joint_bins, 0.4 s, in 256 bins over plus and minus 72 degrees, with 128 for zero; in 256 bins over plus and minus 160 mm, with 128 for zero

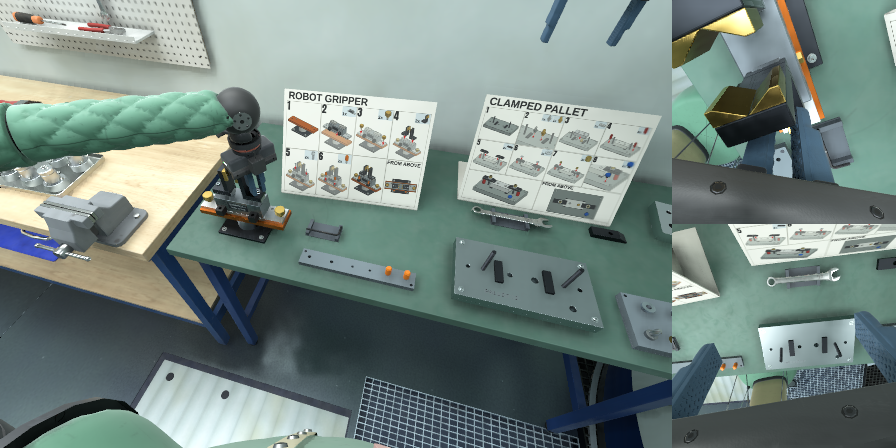R joints 99 49 -82 87 -85 105 -141, 860 -349 1328, 0 0 -100, 0 -100 0, 110. L joints 79 59 -90 117 80 -84 106, 678 289 1016, 0 0 -100, 74 -67 0, 13. Torso joints 801. Base. Head 8 49. Camera 142 12 1556, 64 10 -76, 15 -99 0

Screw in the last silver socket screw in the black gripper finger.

128 128 128 128 128 128 128 255 126 128 131 128 127 127 169 31 128 128 128 128 128 128
